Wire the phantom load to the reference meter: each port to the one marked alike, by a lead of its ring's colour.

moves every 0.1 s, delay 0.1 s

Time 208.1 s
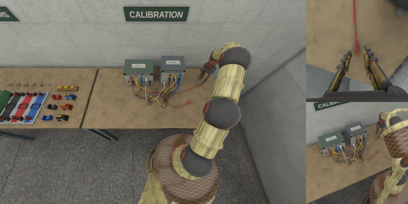C562 R614712420500600500455500589034e582582339

hold
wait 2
R498498499
hold
R498498499
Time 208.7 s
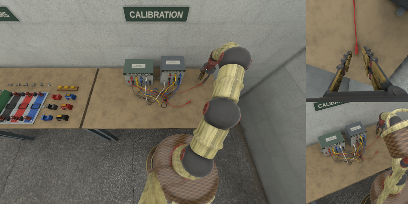C562 R614712420500600500455500589034e582582339

hold
hold
hold
R497510496500501500488
R495523494
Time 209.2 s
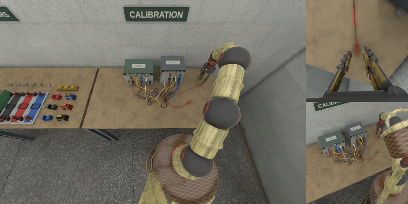C562 R613712420500600500455500589034e582582339

R495529494
R498524498
R499518498
R499511498
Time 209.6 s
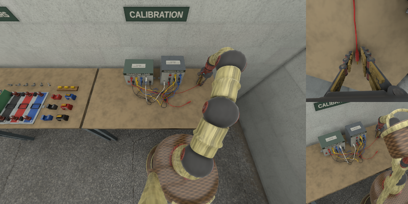C562 R612724418500600499456501590022e583588341

R499504499
hold
hold
R499501499500500500490
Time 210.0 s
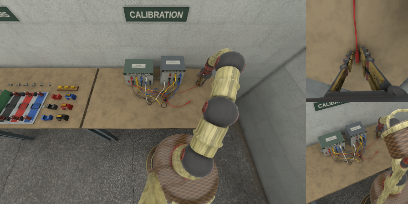C562 R612726419500600500456500590021e583590343

R499501499500500500490
R499501499500500500490
hold
R499501498500500500481
hold
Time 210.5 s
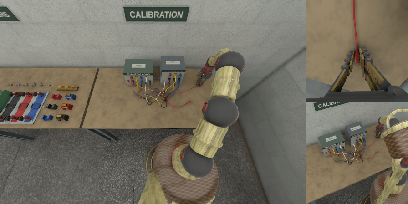C562 R612726419500600500456500590012e583590343

hold
hold
hold
hold
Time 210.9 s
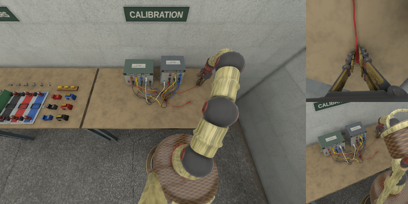C562 R612726419500600500456500590011e583590342

hold
hold
R498490498
R497478497500498500500
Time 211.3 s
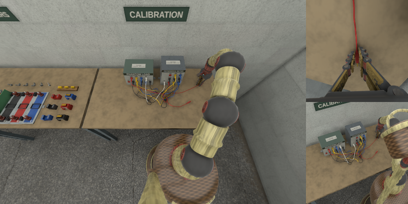C562 R612726419500600500456500590010e583590342

R491459493500493500500
R482448486500488500500
R472446480500483500500
R464452476499480500500
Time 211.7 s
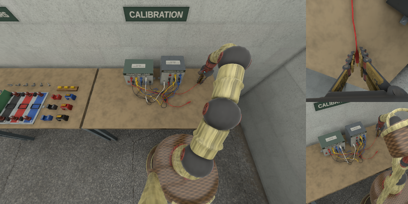C562 R608712415500600501448499585010e579578336

R458458476499479500500
R454463478499478501500
R451467479499476501500
R448470481499476500500
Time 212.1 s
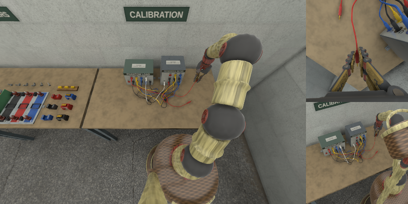C562 R592694406500600501424500566010e569561325

R444473484499476500500
R441476488499476501500
R440480493499477501500
R439485498499478501500
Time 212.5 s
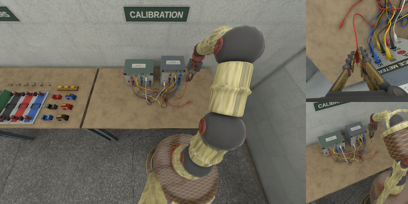C562 R570683400500600501406500535010e557551316

R438492504499480501500
R441500509500482501500
R458516510500487501500
R477528508500492501500
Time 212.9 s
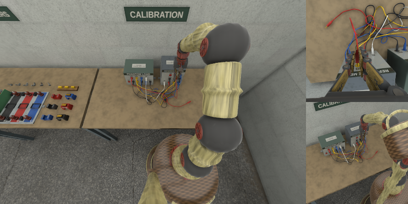C562 R545680401501600500400501506010e547549316

R492527504
R499517502
R501506499
hold
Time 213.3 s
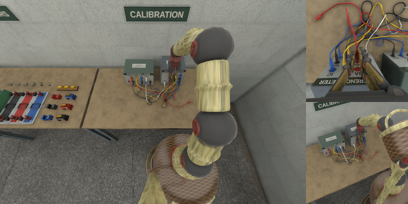C562 R538691403500600499400500499010e544555322

hold
hold
hold
R501499500
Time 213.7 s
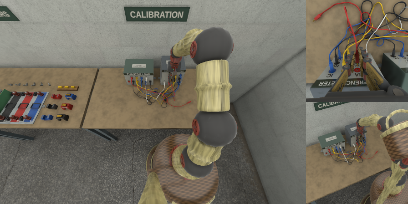C562 R538691403500600500400500499010e544555322

R502499500
hold
R502499499
hold
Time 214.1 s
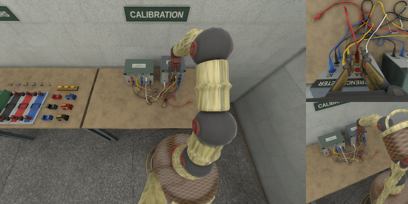C562 R539691404500600500400500499010e544555322

hold
hold
R501498504500498500500
R501498508500497500500
R501498509500497500500
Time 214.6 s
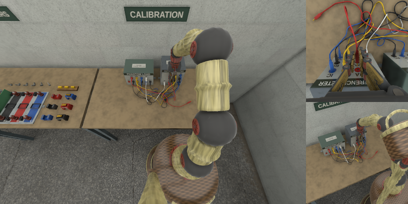C562 R539691404500600500400500498010e544556323

R501499507
R501498506501500500500
R501498504
R501498503
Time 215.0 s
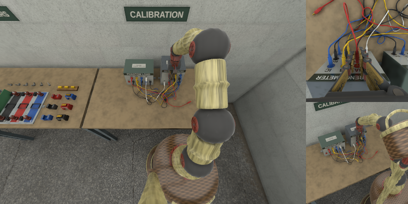C562 R539691408500600500400500496010e544558325

hold
hold
R501498505502500500500
R501497507
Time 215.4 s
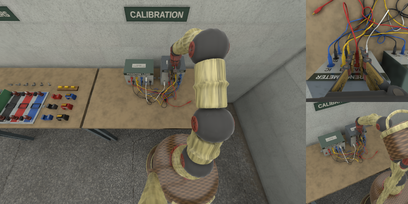C562 R539691409500600500400500496010e544558326

R501497509502500500500
R501496510503500500500
R501496512
R501495514
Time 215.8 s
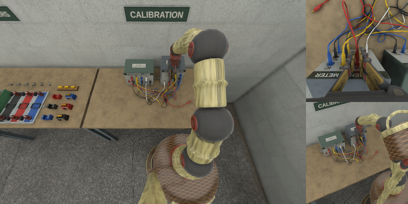C562 R539691412500600500400500496010e544559328

R501495513
hold
hold
R501497504502501500500
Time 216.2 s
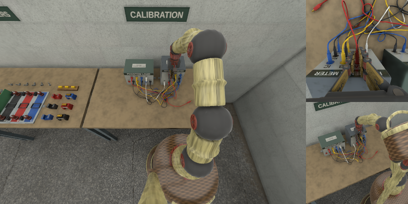C562 R539691413500600500400500496010e544560330

R501498500501500500510
R501498499500500500500
hold
hold
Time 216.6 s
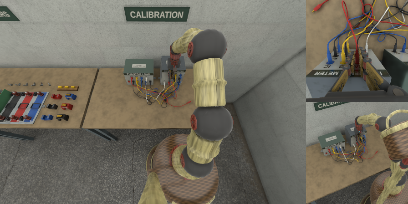C562 R539691411500600499400500496013e544560328

hold
R501497497
R501496497
R501489496
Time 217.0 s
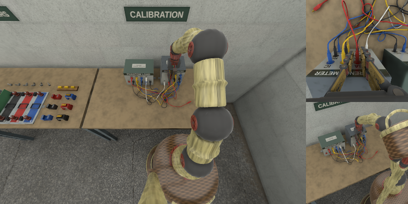C562 R539691411500600499400500496021e544559327

R502480494500501501500
R509472483501505501500
R518472470501511500514
R528485460502519500500
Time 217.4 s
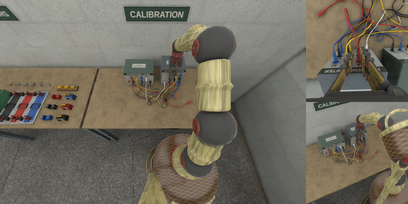C562 R541683406500600501400500501021e545554321

R535503458502525500500
R538516459501529499500
R537520462501531499500
R536523463502532499500
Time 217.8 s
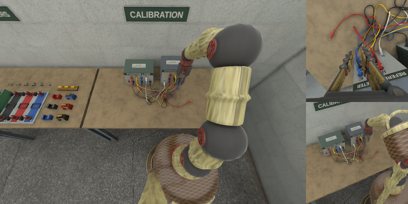C562 R555685390501600504408499538026e550546310

R536525462502531498500
R535527463501529498500
R533529465501527498500
R526533473501521498500
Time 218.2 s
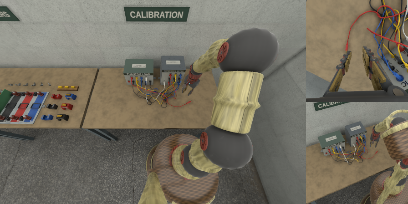C562 R570697374504600505434499575035e556546306

R518533482500514498500
R509526490500507499500
R502517497500502499500
R499507499
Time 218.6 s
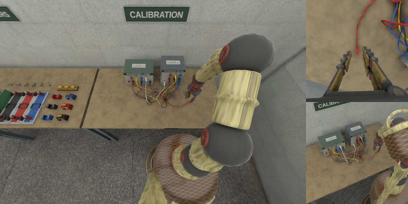C562 R577710368507600505449499586035e560552309

hold
hold
R500498499
hold
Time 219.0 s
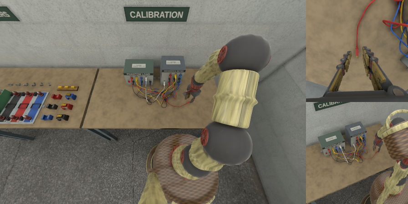C562 R577711368507600504448500586035e560553311

hold
hold
R499498499
hold
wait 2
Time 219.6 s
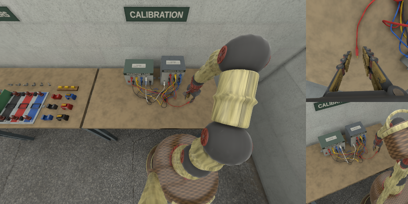C562 R577711368507600504448500586035e560553311

R499512498500500500487
R498525497
R498530497
R499526498
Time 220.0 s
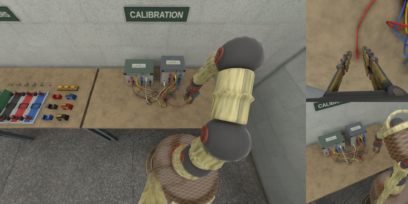C562 R576719367507600504448500586031e561558316

R500518498
R500511498
R500505499
hold
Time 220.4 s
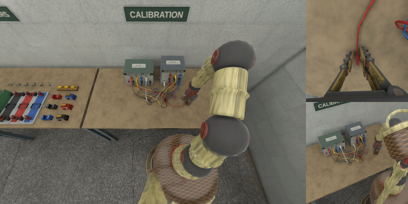C562 R576725367507600504448500586021e562562319

hold
R500500499500501500479
hold
hold
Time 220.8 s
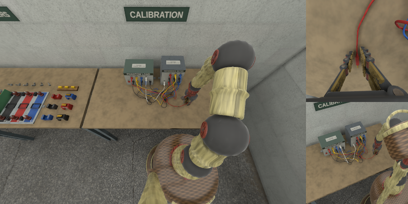C562 R576725367507600504449500586021e562562319

hold
hold
hold
hold
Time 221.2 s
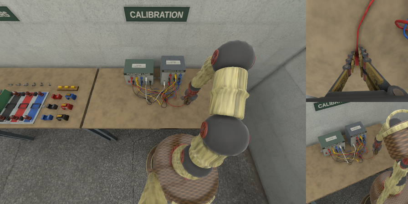C562 R576726367507600504449500586010e562562319

hold
hold
hold
R500489499
R500477499
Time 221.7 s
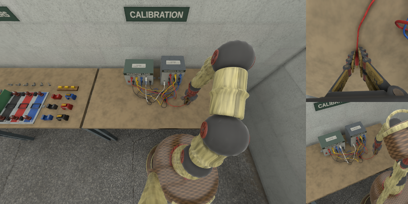C562 R576725367507600504449500586009e562562318

R497459500500498500500
R491448501500497500500
R475449505500495499500
R459459509499492499500
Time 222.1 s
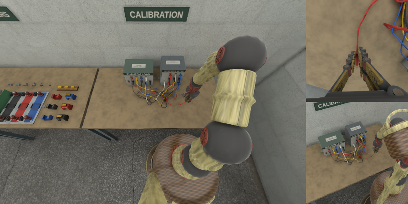C562 R573708368507600506446499584009e557550307

R447470512499490500500
R442477514499488500500
R441482514500487500500
R441484513500487500500
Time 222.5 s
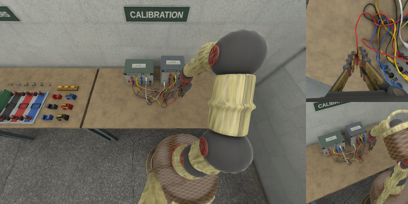C562 R555697372509599506436501577009e549546304

R440487512500486501500
R440489513500485501500
R440491514499485500500
R440492514499485500500
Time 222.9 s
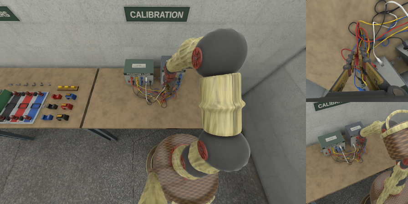C562 R530692378508599507422502562009e538545304

R439494514499485500500
R440495513500484501500
R440496513500484501500
R440497514500485500500
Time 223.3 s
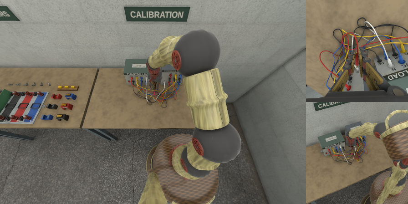C562 R501689384508599508409504540009e524550308

R440499514499485500500
R440500514499485500500
R441502513499486500500
R441503514500487501500
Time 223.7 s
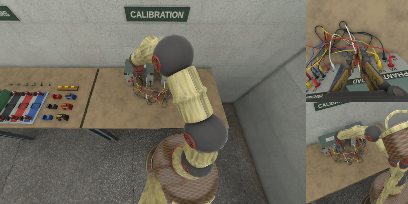C562 R479689390508599508403506522009e514555313

R442506514500488501500
R444510513500489500500
R453523512500490500500
R465534511500491501500
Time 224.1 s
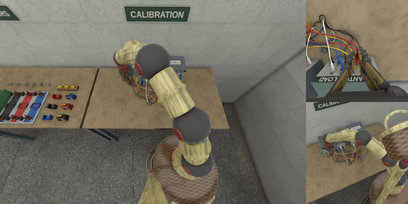C562 R454692396508599508400507504009e501566319

R484541508
R499540505501498501500
R505530501
R504517500
